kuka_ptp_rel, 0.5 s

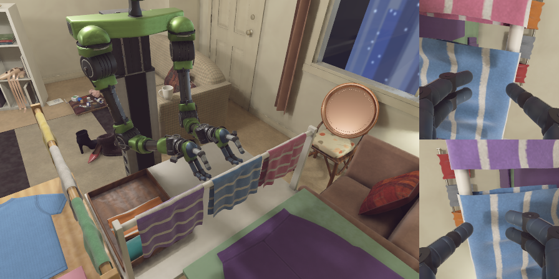R joints -16 15 101 -111 -16 -77, 754 -96 336, 99 -1 -16, -16 1 -99, 38, tips 0 -28 145, 12 28 146, -12 27 146. L joints -20 16 100 -109 -18 -80, 753 65 336, 99 0 -17, 17 1 99, 40, tips 0 29 145, 12 -28 147, -12 -28 147. Torso joints 551. Base. Camera 1305 -536 1004, -63 50 -59, 60 80 5

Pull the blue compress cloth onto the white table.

R: PTP_REL {A1 0.13, A2 0.97, A3 -0.94, A4 -2.40, A5 0.14, A6 2.14}
R: GRIP(40.4)
R: SET_thumb({thumb_x 0.0, thumb_y -4.8, thumb_z 0.7})
R: SET_index({index_x 0.0, index_y 3.1, index_z 1.7})
R: SET_middle({middle_x 0.0, middle_y 4.0, middle_z 0.7})
L: PTP_REL {A1 0.33, A2 0.84, A3 -0.75, A4 -2.58, A5 0.34, A6 2.52}
L: GRIP(39.6)
L: SET_thumb({thumb_x 0.0, thumb_y 2.6, thumb_z 1.0})
L: SET_index({index_x 0.0, index_y -2.8, index_z 1.0})
L: SET_middle({middle_x 0.0, middle_y -2.9, middle_z 1.0})
